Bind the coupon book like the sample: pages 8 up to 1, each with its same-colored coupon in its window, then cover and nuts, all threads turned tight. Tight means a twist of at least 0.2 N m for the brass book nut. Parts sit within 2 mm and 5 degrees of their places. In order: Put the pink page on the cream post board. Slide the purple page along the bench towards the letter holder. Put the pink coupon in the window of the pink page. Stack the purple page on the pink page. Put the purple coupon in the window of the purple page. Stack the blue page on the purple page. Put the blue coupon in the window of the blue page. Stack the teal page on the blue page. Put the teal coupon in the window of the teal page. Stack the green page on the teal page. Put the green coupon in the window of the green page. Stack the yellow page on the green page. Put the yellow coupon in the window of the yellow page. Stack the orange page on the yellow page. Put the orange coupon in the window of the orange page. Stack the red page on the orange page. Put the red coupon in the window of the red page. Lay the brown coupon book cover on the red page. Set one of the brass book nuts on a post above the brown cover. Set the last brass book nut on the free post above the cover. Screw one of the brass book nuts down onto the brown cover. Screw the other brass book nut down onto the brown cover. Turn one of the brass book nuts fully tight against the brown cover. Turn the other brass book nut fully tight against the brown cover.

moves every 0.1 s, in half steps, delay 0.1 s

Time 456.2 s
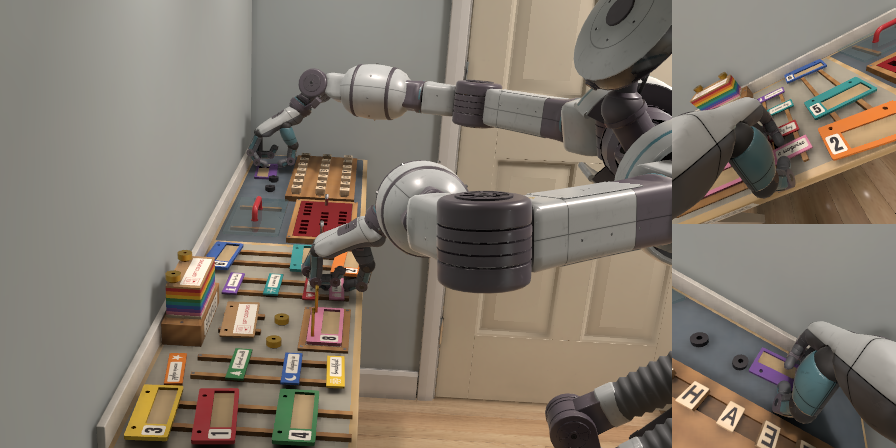C520 R464667803501599486400501498012t524535633i526581635m509554593e594612772 L507671613500599514600500499011t524465633i526422636m508446593e548594491

L500498500t500496499i500503499
L499482495m500500496
L498464487m500500496
L499444467t500496498m500500496
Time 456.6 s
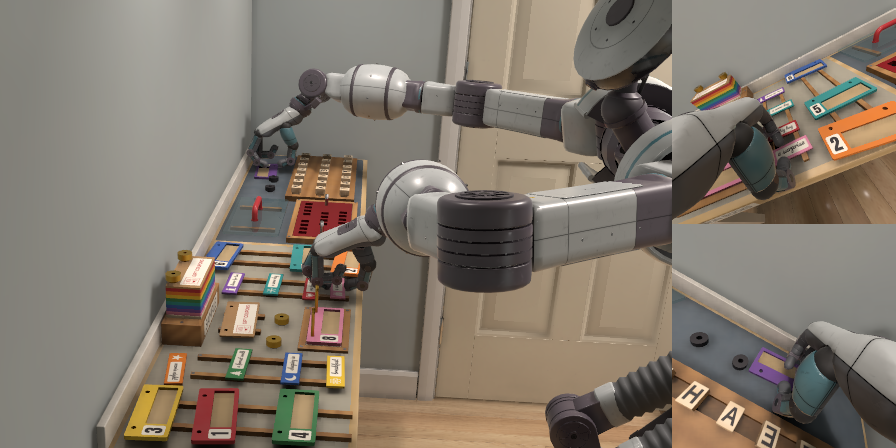C520 R464667803501599486400501498012t524535633i526581635m509554593e594612772 L507668612500599514600500499010t524465633i526422635m508446588e550592490

L497432445500502500500i501504499m500500496e547470447
L497440422e567482425
L496462407501504498500m500500497e580494419
L493482401503506499500m500499497e588504417
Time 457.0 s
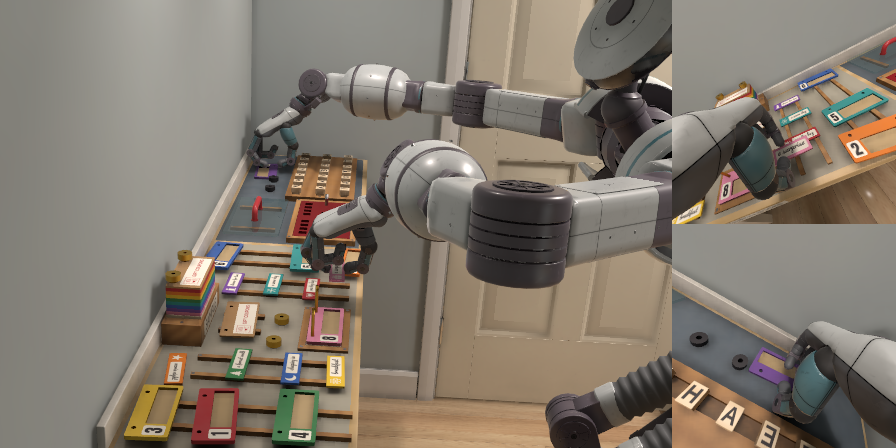C520 R464667803501599486400501498012t524535633i526581635m509554593e594611772 L506657601500599514600500498010t524464633i526422636m508446584e558588480

L491498404503504499500e586514423
L495522425501502498500
L495534453
L500552477
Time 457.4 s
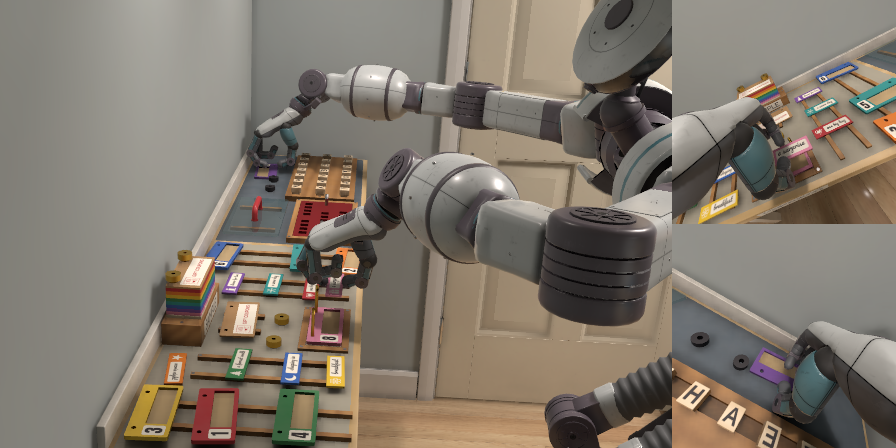C520 R464667803501599486400501498012t524535633i526581635m509554593e594612772 L505657580501599516600500495011t524464633i527422636m508445581e577591463

L498554492500500500500
L498544499
L499528502
L500512500
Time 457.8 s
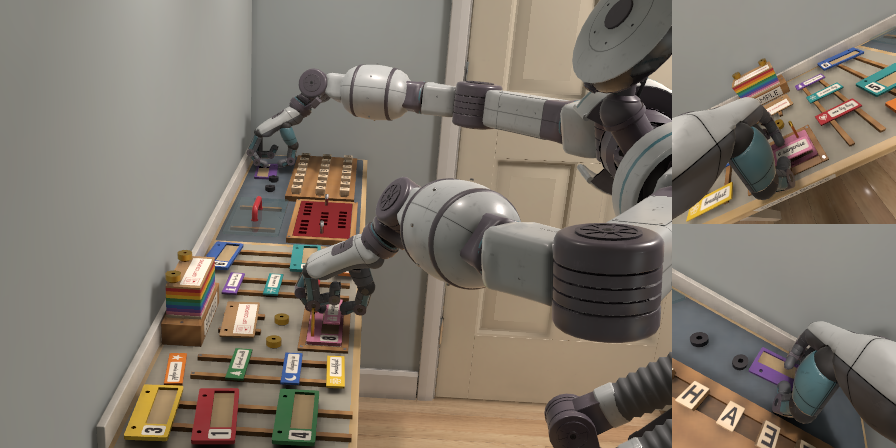C520 R464667803501599486400501498012t524535633i526581635m509554593e594612772 L504667578501599516600500495011t524464633i527422636m508445581e577594463

L500504500
L500500500
hold
hold
R502508501 L497506498501498503500t501494498i501506497
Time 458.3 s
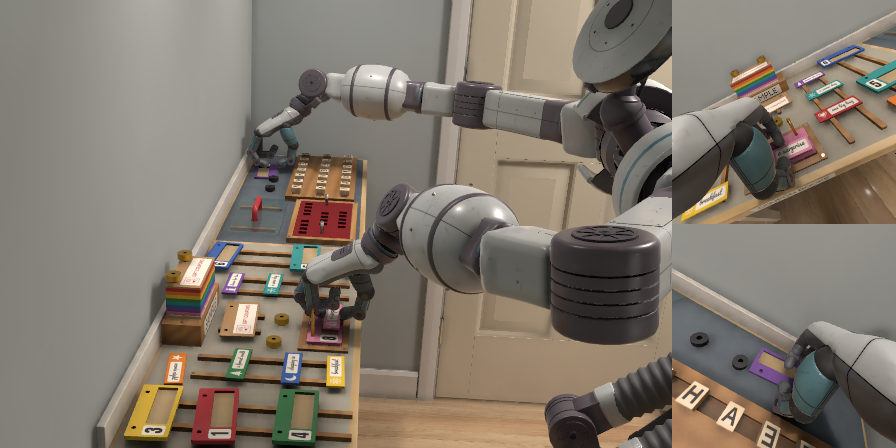C520 R464667803501599486400501498012t524535633i526581635m509554593e594612772 L504668578501599516600500495011t524464633i527422636m508445581e577595463

R503514502502500501500 L493510496501496505500t501493498i501507497m500499499
R503514502 L495510497502498504500
R502510501t500501500i500499500 L498506499t501492497i501508496m500499498
R500508500t500505500i500495500 L501504498i501508497
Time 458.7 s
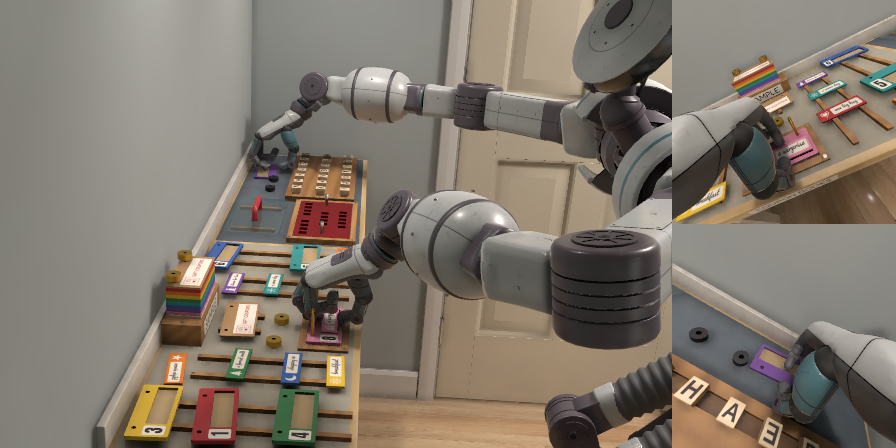C520 R465669803501599487400500498012t524535633i526581635m509554593e595613772 L504670578498599517600502496011t524464633i527422636m508444580e577596463

L502502497
Ri501495500 L502502497
Ri501495500 L502502497
Rt500498499i500499499m500500499 L501502498
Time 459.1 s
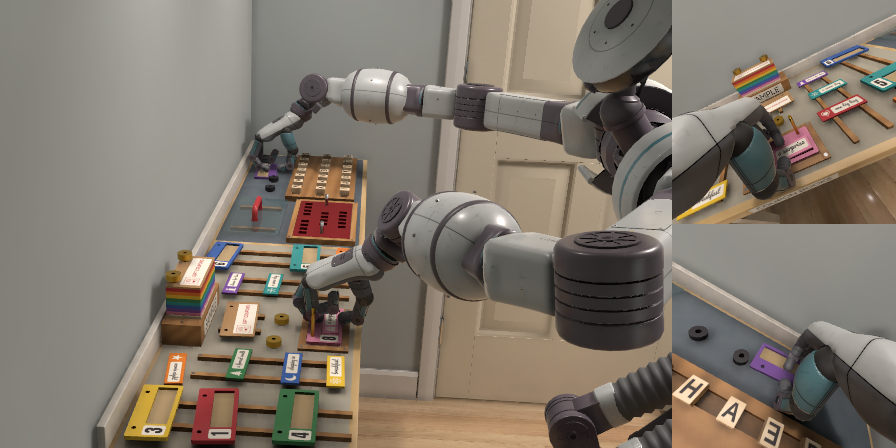C520 R465670803501599487400500498006t524539634i527576635m509554593e595614772 L504670577498599517600502496011t525464633i526422636m508444579e578596462

R500500500t500501498i500497498m500500497 L499504502t500495498i501506497
Rt501504497i501496497m500499496 L498504503t500498499i500502499
R500498500t501505498i501495498m500499496 Lt500501500i500499500
R500486500t501507498i501494498m500500496
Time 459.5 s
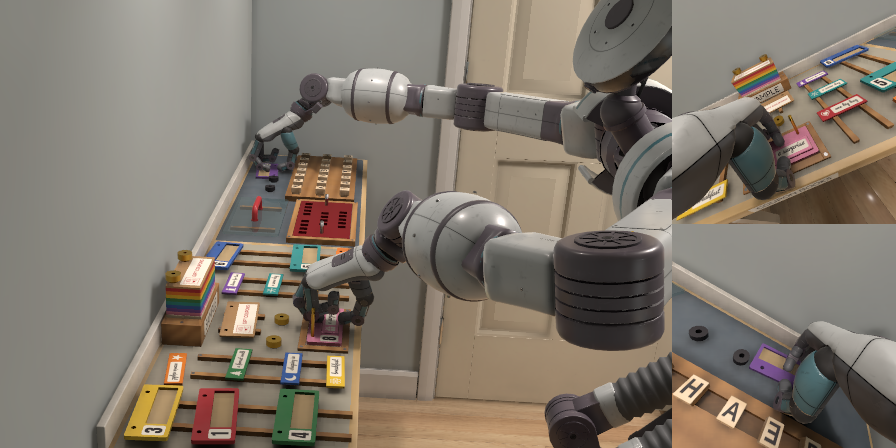C520 R465670803501599487400500498006t524538633i527575635m509554590e595614772 L504670577498599517600502496011t524464633i526422636m508444579e578596462

R500476500m500500496 L499500502t500502500i500499500
R500474500i501493498m500500496 L500486500i500498500
R500480500t500508497m500500496 L500466500498500499500t500504500i499496500
R500488500i501493497m500500496 L499444497i499494500m500501506
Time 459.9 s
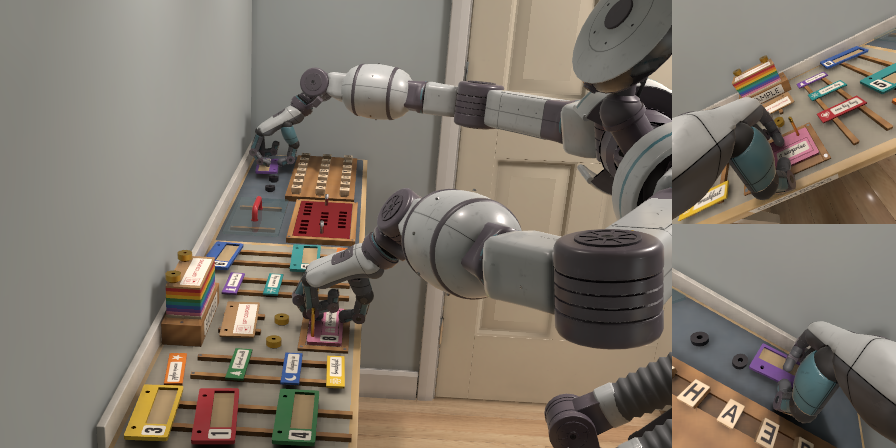C520 R465666804501599487400500498006t525538633i527575636m509554585e595612773 L504668577499599517600502496014t524466633i526420636m508444579e578595462

L500434493497502498500t500502500m500502509e509476496
Rm500500496 L497444477t500500501i500498499m500502509
L494462459498502496500m500500507
L490480446t500499500m500500505
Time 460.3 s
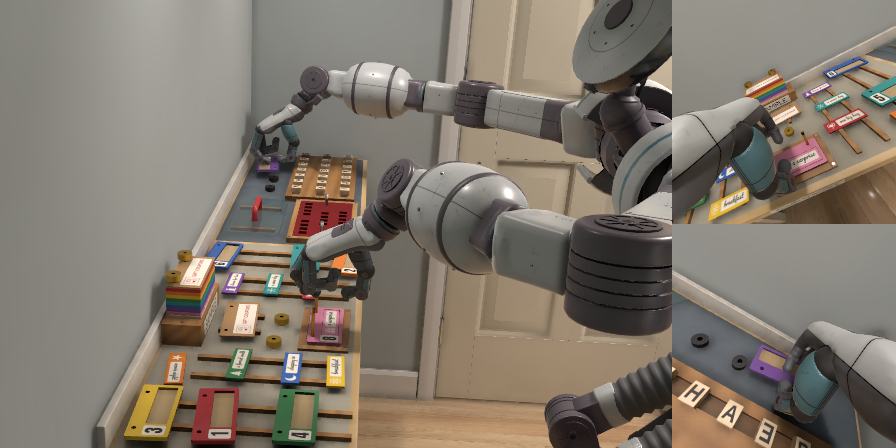C520 R465665804501599487400500498006t524538633i526575636m509554581e595612773 L503656574500599515600501495018t524469633i525416635m508446588e581591461

R501498498m500502499 L491494444m500500504
L493500457
L496496472
L496498486
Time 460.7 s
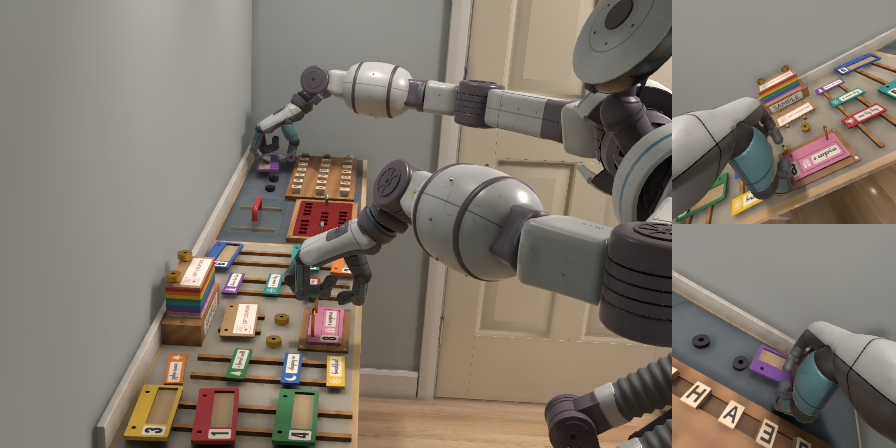C520 R465664803501599487400500498006t524538633i526575636m509556579e595612773 L501654563501599515600500495017t524468633i526416635m508446592e589591456

hold
hold
hold
hold
R500478500 L497500482
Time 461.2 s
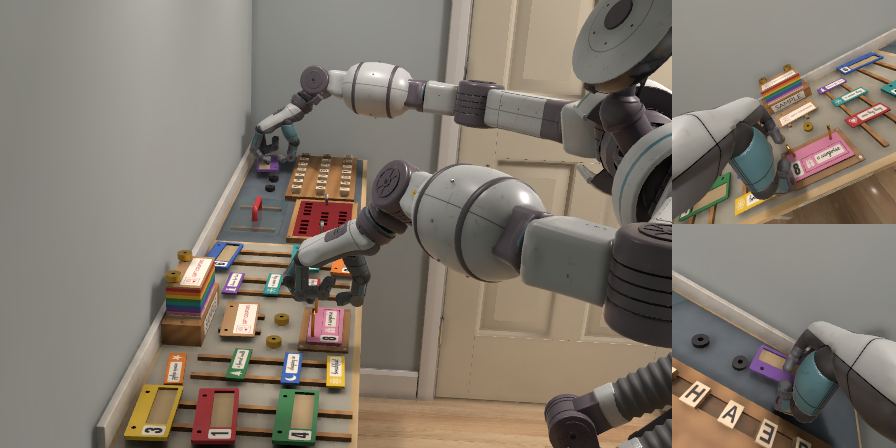C520 R465665803501599487400500498007t524538633i526575636m509556579e595612773 L501654562501599514600500495017t524468633i526416635m508446592e590591455

R498458499 L489500459
R503442488 L484498433500500500500e543514478
R505440471 L478496418e551518476
R509458445 L479496421
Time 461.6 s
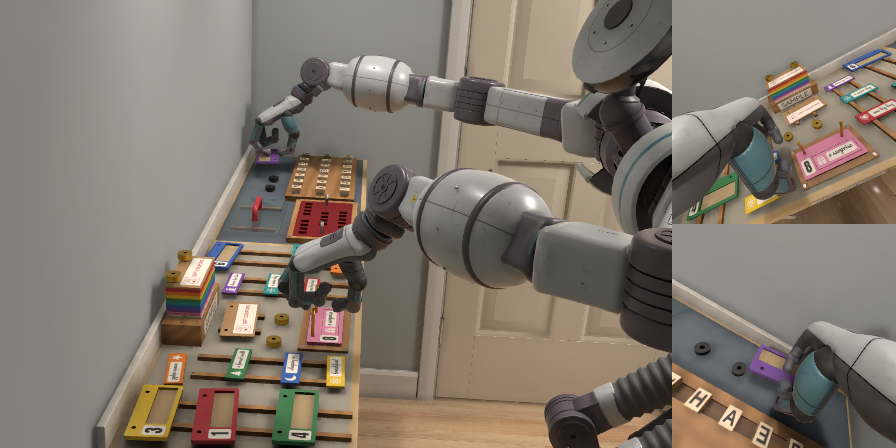C520 R465655802501599487400500498007t524538633i526575636m509556579e597608774 L498654552501599514600500495017t524468633i526416635m508446592e599593451

R511482418 L482496439
R514498400t502507497e545496522 L489498459
R517500392e545492519 L492498474
R517500387e536494514
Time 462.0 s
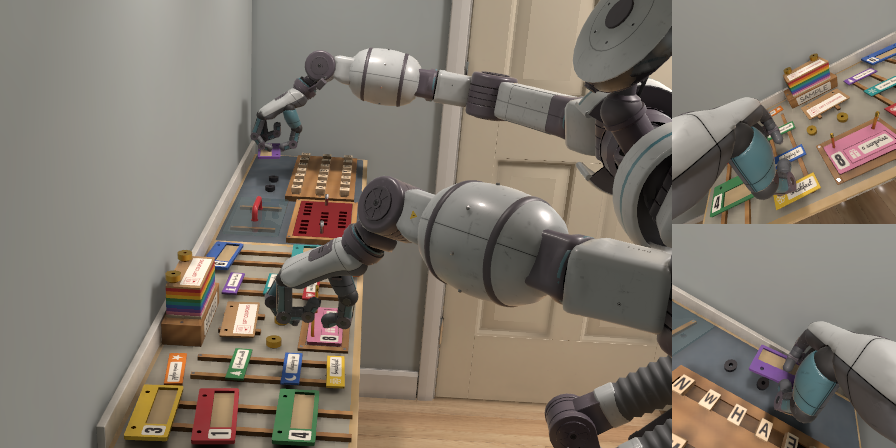C520 R467651786501599487400500498007t524538633i526575636m509556579e605607777 L495653540501599514600500495017t524468633i526416635m508446592e604594449

R515500386e524494510 L499500497
R517502387
R517502387
R517498387
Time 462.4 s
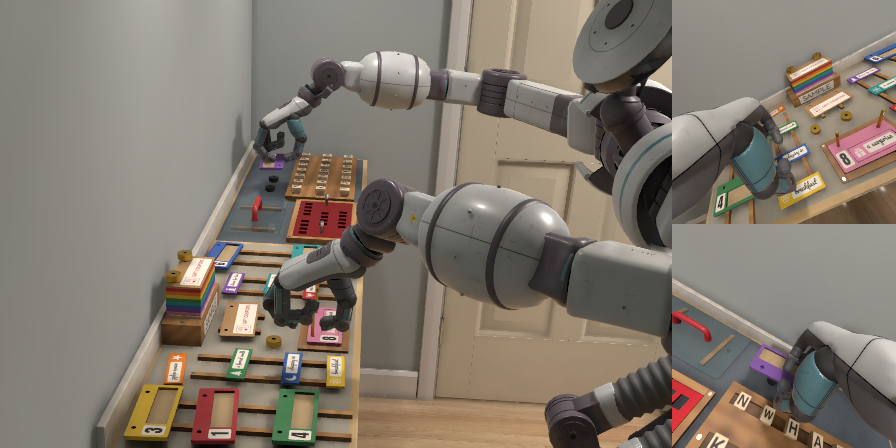C520 R471652762500599487400500498007t525538633i526575636m509556579e611606780 L495653539501599514600500495017t524468633i526416635m508446592e605595449

R517500387
R516500389e490494497
R514500388
R515498386
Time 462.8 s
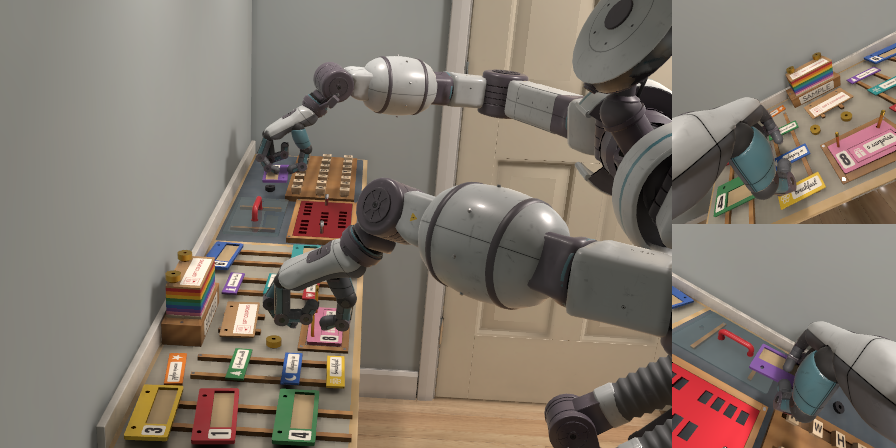C520 R475651734500599487400500498007t525538633i526575636m509556579e610606779 L495653539501599514600500495017t524468633i526416635m508446592e604595449

R515502386498496499500
R517500387498484499500e472502488
R516500389500468500500e469500486
R515500386499452502500e462504482
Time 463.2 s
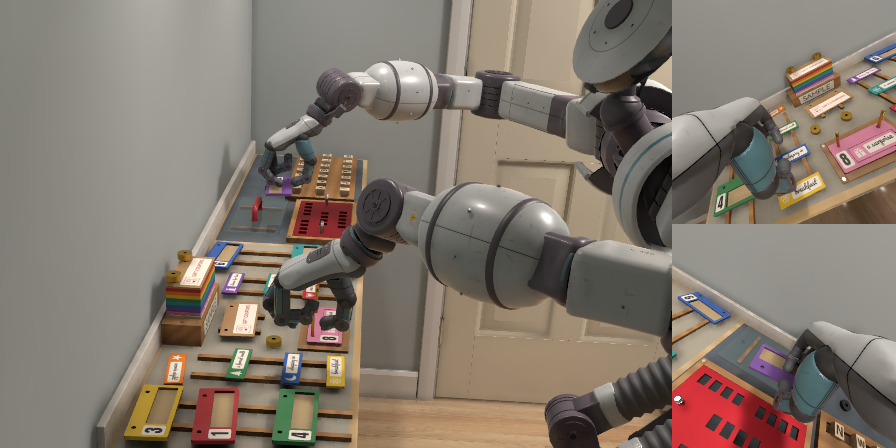C520 R479652712501599487400500493007t525538633i526575636m509556579e605606778 L495653539501599514600500495017t524468633i526416635m508446592e604594449

R514502388497444501500e455508478
R514500388498436499500e446508473
R513500390498432499500e438512467
R513498394497430501500e434514462
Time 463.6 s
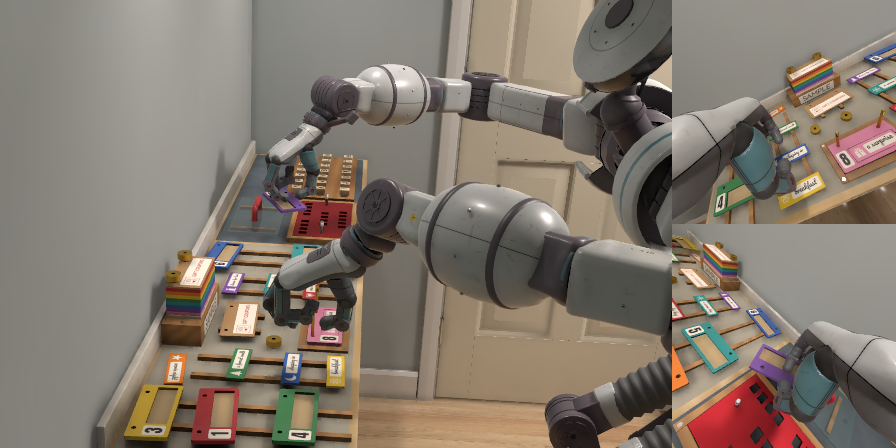C520 R483652688505599489411500455007t525538633i526575636m509556579e595607773 L495653539501599514600500495017t524468633i526416635m508446592e604595449

R512498400496430500500
R511500405497428498500
R510500407498428499500
R510500407498430499500e418514429
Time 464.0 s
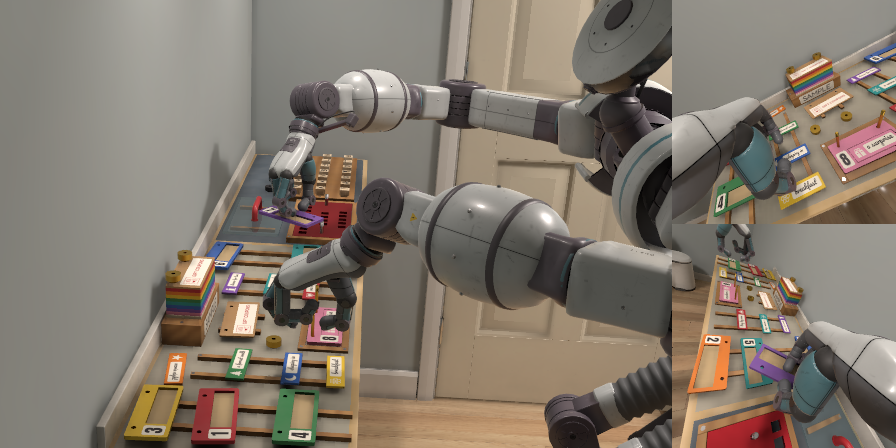C520 R486651666510599492446499416007t525538633i526575636m509556579e580611763 L495653539501599514600500495017t524468633i526416635m508446592e604595449

R509498408498430499500e418510422
R511500409498430499500e419512413
R513502410498430499500e422512408
R511500409498430499500e422506399
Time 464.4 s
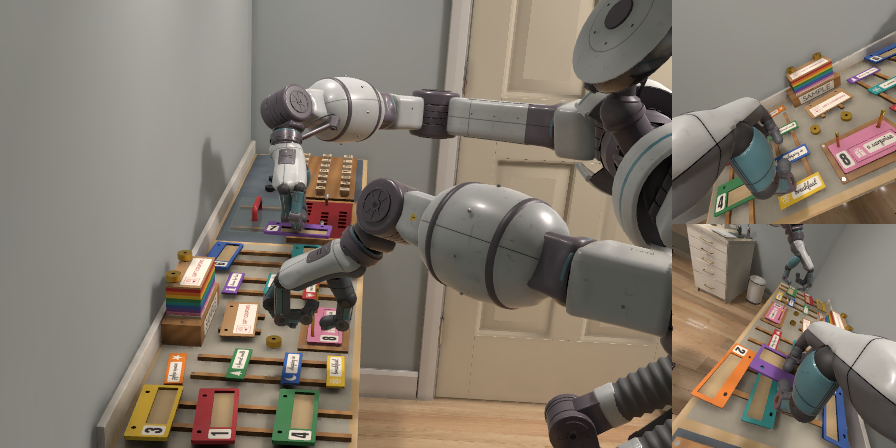C520 R489651644513599498502498400007t525538633i526575636m509556579e558615742 L495653539501599514600500495017t524468633i526416635m508446592e604594449

R512500408498430499500e424502391
R513498406500430500500e429498383
R514498404501430498500e436496375
R515498402501432498500e440494365
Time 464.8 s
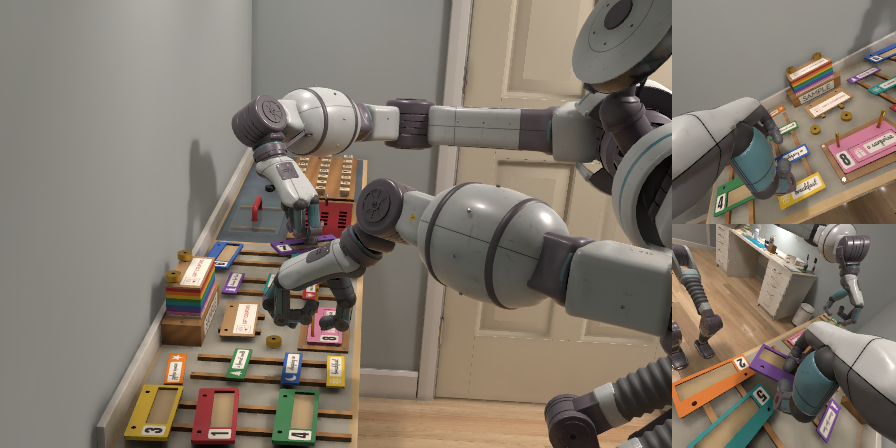C520 R491652627512599503547497412007t525538633i526575636m509556579e546615724 L495653539501599514600500495017t524468633i526416635m508446592e604595449

R515500398500432500500e447490360
R517500392500432500500e455466358
R517500387500434500500e461436352
R517498387502438501500e474422353
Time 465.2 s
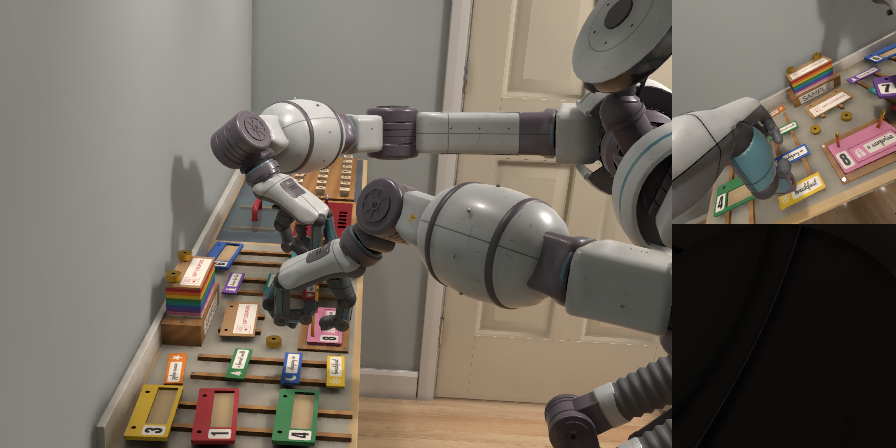C520 R495652602510599509588496452007t525538633i526575636m509556579e533608686 L495653539501599514600500495017t524468633i526416635m508446592e604595449

R517498392502446501500e487436359
R514498409502460501500e495466377
R511502430500472500500e502490409 L500500500
R506504457499486502500t501507498i502492496m500500499
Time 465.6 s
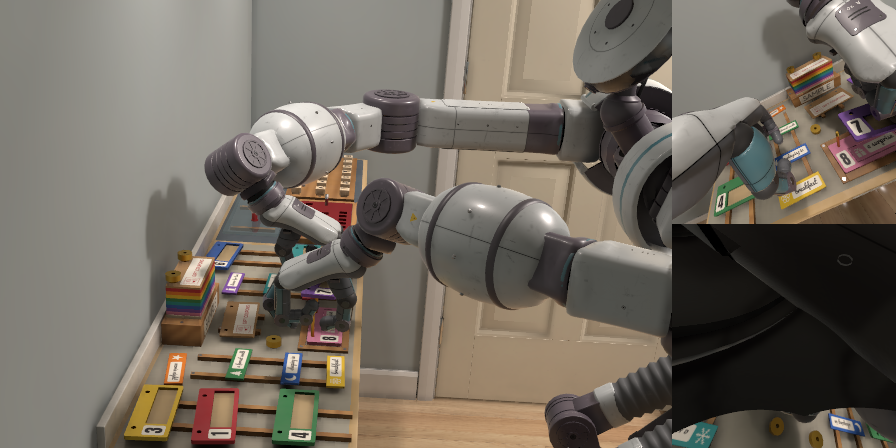C520 R498651582506599512599496484007t525538633i526575636m509556579e531600664 L495653539501599514600500495017t524468633i526416635m508446592e604595449

R504508477
R502504489
R500502496
hold
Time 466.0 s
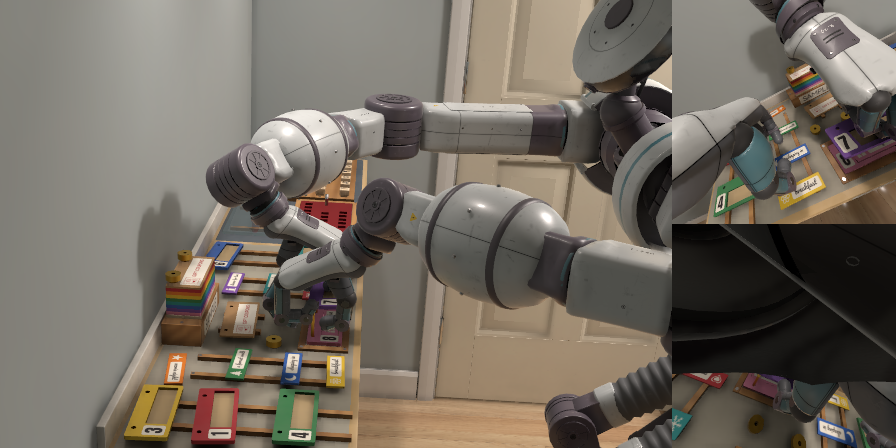C520 R499652576505599512599496491007t525538634i527574636m509556578e532600656 L495653539501599514600500495017t524468633i526416635m508446592e604595449

hold
hold
R498502499500498504500
R498504499499496509500
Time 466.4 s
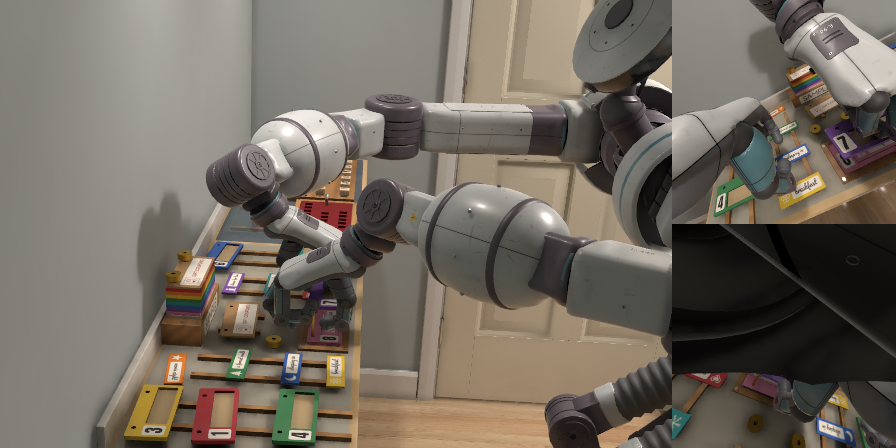C520 R499653575505599512600497491007t525538634i527574636m509556578e532600657 L495653539501599514600500495017t524468633i526416635m508446592e605595449

R498504499499496509500
R498502499499498506500
hold
hold
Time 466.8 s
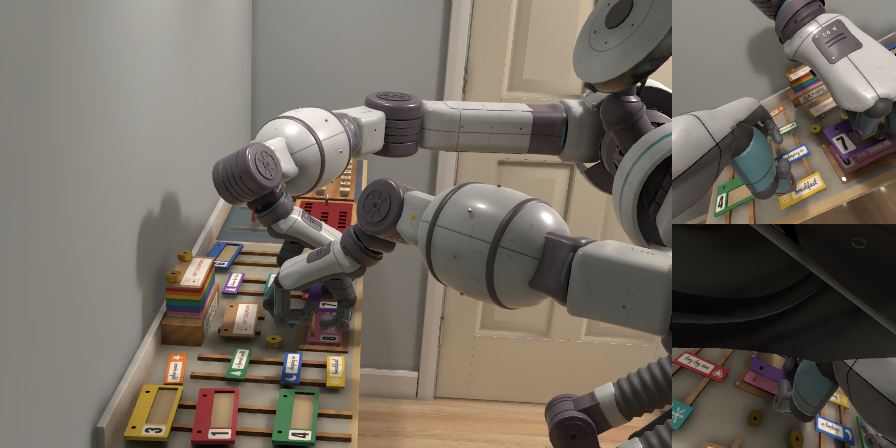C520 R499653575499599512600502493007t525538634i527574636m509556578e532599658 L495653539501599514600500495017t524468633i526416635m508446592e605595449

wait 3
R500504500
R500506500
R500506500
R500504500
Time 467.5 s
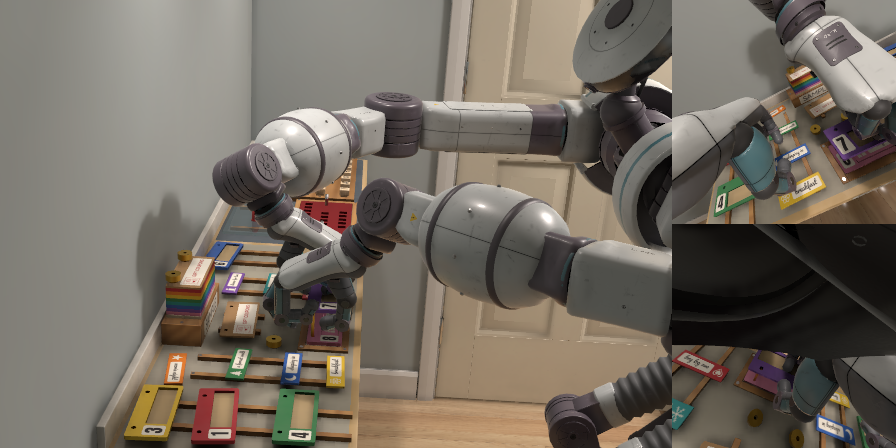C520 R499654575499599512600502493007t525538634i527574636m509556578e532600658 L495653539501599514600500495017t524468633i526416635m508446592e605595449

hold
R503504499
R504504500
R504504500
R500506500
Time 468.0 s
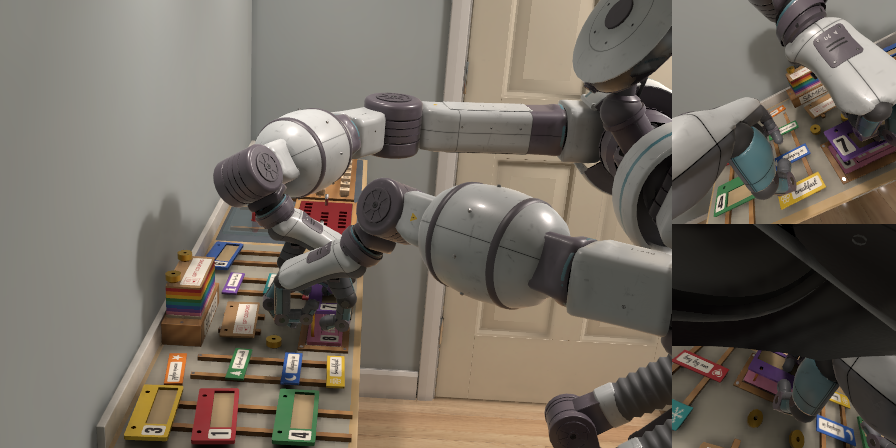C520 R499655575499599512600502493007t525538634i527574635m509556578e532600658 L495653539501599514600500495017t524468633i526416635m508446592e605595449

R498506499
hold
hold
hold
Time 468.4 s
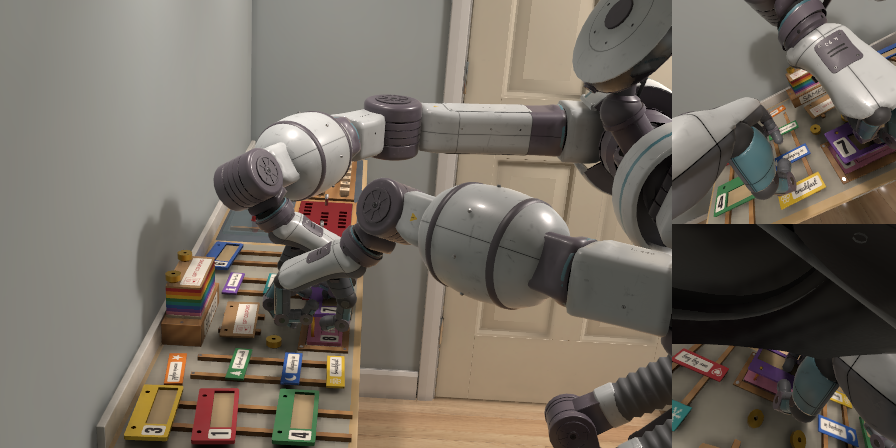C520 R499656575499599512600502493007t525538634i527574635m509556578e532601658 L495653539501599514600500495017t524468633i526416635m508446592e605595449

hold
hold
R500516500
R500532500e500510500
R499542502
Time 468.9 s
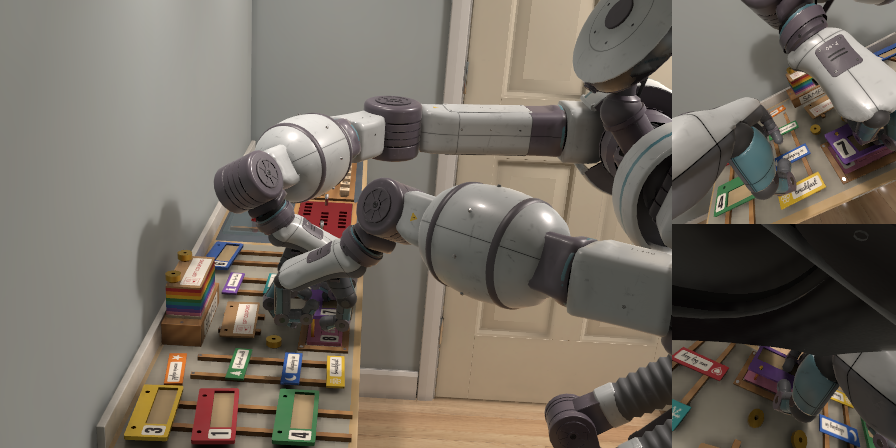C520 R499659575499599512600502493007t525538634i527574635m509556578e532602658 L495653539501599514600500495017t524468633i526416635m508446592e605595449

R500542500
R500536500
R500524500t501506497i500495497
R500512500t500502499i500498499
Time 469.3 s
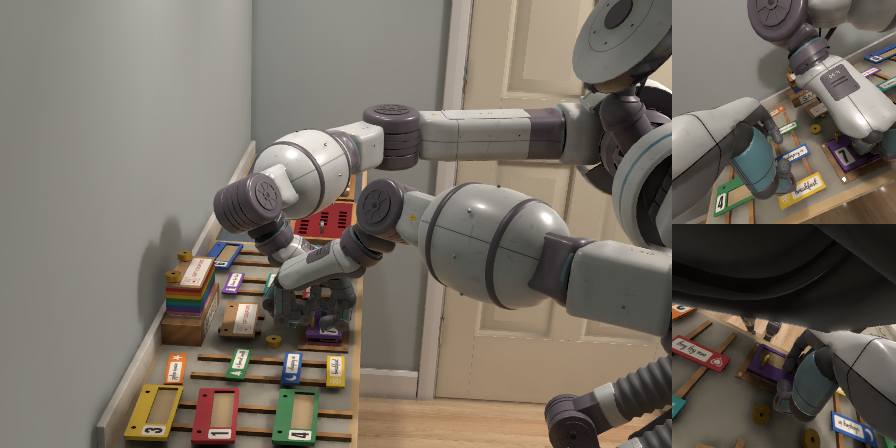C520 R499666575499599512600502493007t525538634i527574635m509556578e532606658 L495653539501599514600500495017t524468633i526416635m508446592e605595449

Rt500499500i500501500
hold
R500496500t500498500i500501500
R500480500t500497500i500505500m500499504
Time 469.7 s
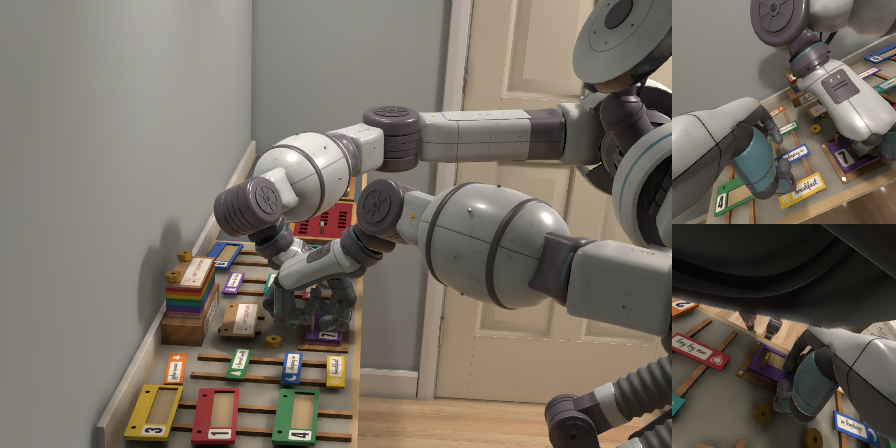C520 R499667575499599512600502493008t525537634i527575635m509556578e532607658 L495653539501599514600500495017t524468633i526416635m508446592e605595449

R499458502t499504499i499501500m500498515e500472504
R496440507m500499510e500462507
R492434514500502500500m500500508e500464512
R486452529500518500500t500502500i500499500m500501504e499478537
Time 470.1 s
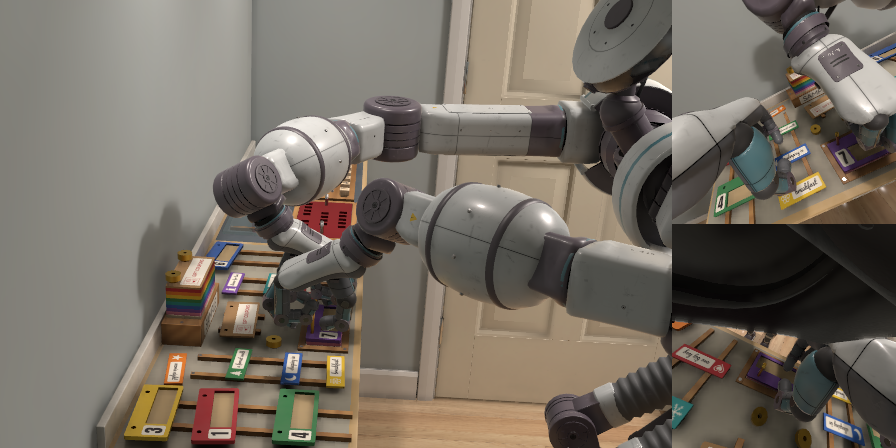C520 R498657576498599512600502493005t524540633i526577635m509554590e532602659 L495653539501599514600500495017t524468633i526416635m508446592e605595449

R478474542500538500500m500500503e496492558
R475492548500556500500e499502581
R476500546499566497500e504506593
R479502544499568497500e508508597
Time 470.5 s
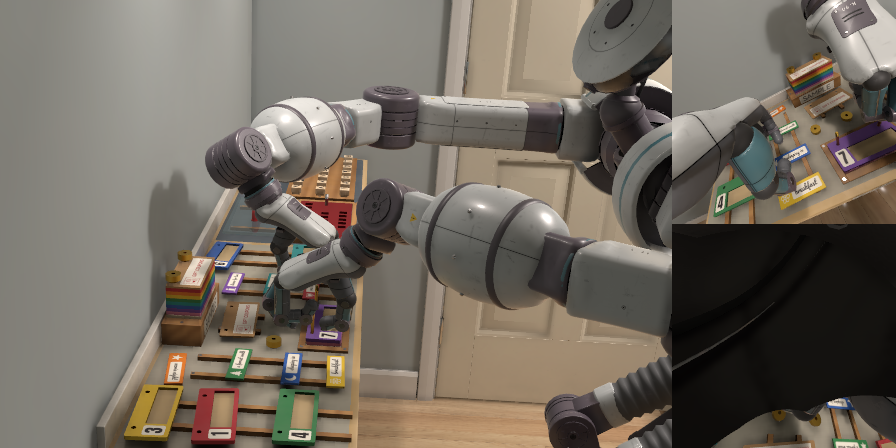C520 R493652586503599512590502456004t524541633i526576635m509554592e532599675 L495653539501599514600500495017t524468633i526416635m508446592e605595449

R480502539500568500500e513506598
R481502537500570500500e518502601
R482502536498570499500e521500600
R482502536498570499500e524498597
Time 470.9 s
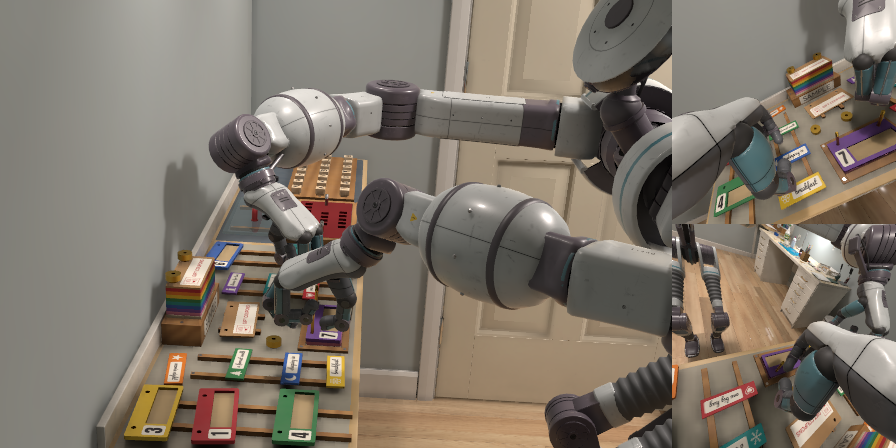C520 R490652593508599510561503421004t524541633i526576635m509554592e534599690 L495653539501599514600500495017t524468633i526416635m508446592e605594449

R483504534498570499500e528494595
R485502533497570501500e532488593
R485504533497570501500e535480587
R485502533497570501500
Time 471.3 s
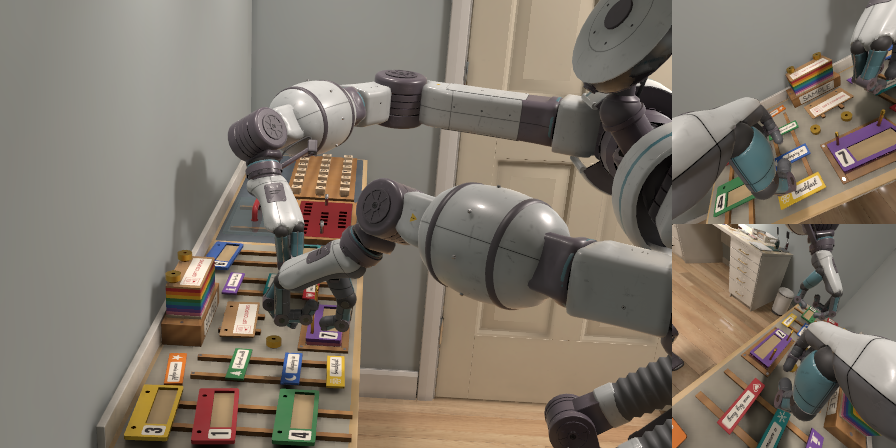C520 R486653601513599503507502400004t524541633i526576635m509554592e541596714 L495653539501599514600500495017t524468633i526416635m508446592e605594449

R485504533499570502500 L499500502
R485504533499568502500e537454563 L494502518
R485502533497568501500e536444553 L489502535
R485504533497568501500e532438540 L480504558
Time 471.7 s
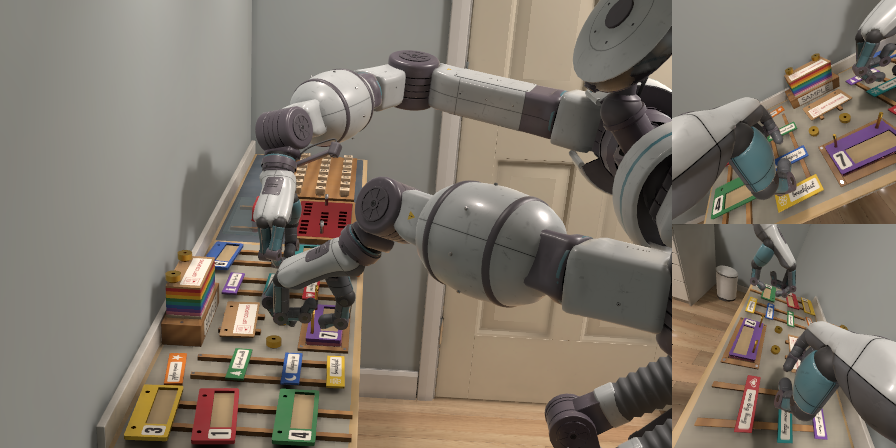C520 R483653607513599496457502410004t524541633i526576635m509554592e549587727 L494653543501599514600500495017t524468633i526416635m508446592e601594450

R486506531499568502500 L474504577
R486504531501566503500 L469504589
R486502531501562503500 L469502589e416484546
R484504535499564502500e512484512 L470502591500502500500e416488548
